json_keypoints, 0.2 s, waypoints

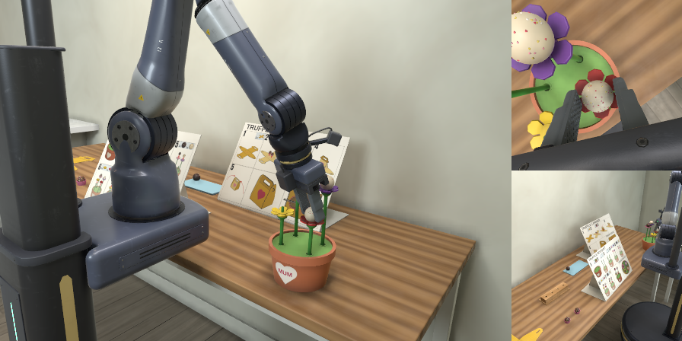R 238 -315 184, 35 -15 -93, -39 -92 0, 36. Base. Camera -422 -689 475, 75 60 -27, 63 -78 2
{"arm": {"points": [195.8, -297.9, 294.6, 248.4, -289.4, 183.5, 226.7, -341.5, 183.5]}, "base": [0.0, 0.0, 0.000]}

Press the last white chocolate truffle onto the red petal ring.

{"arm": {"points": [195.6, -298.2, 294.9, 248.9, -287.4, 183.7, 225.6, -343.1, 183.5]}, "base": [0.1, -0.2, 0.000]}
